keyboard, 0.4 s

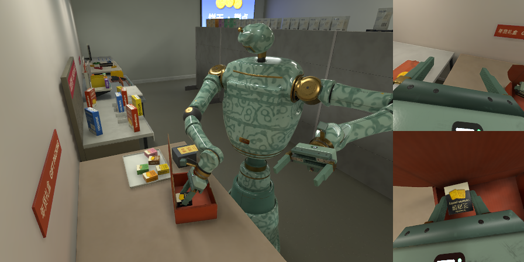R -59 658 786, -54 84 -10, -17 0 98, 54. L 270 387 551, -74 22 -64, -60 21 77, 110. Base. Camera 742, -1 42 91, 100 1 0

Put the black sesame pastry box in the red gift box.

R> a2 f40 s5 x1
